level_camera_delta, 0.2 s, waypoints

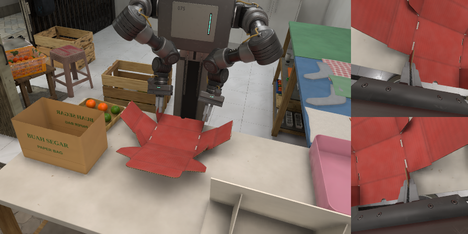R -36 709 1068, -2 88 -47, -96 12 26, 2. L 179 708 1014, -20 89 -41, -97 -11 24, 2. Base. Camera 1533, 3 57 82, 100 -6 0

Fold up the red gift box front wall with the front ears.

R498495491517500497501 L497495492516500494501 B500500500
